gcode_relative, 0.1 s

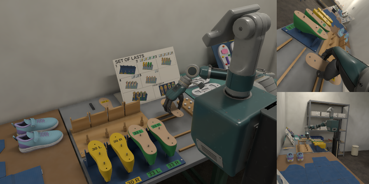R 475 -151 99, 2 1 -100, 14 99 1, 44, tips 15 16 124, 23 75 125, 6 75 125, -10 42 56, -22 42 51. Base. Camera -307 582 880, 71 -46 -53, -56 -83 -3

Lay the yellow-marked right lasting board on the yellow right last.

G91 G1 X-5.6 Y21.1 Z9.4 A-0.1 B-0.4 C0.0 S28.8
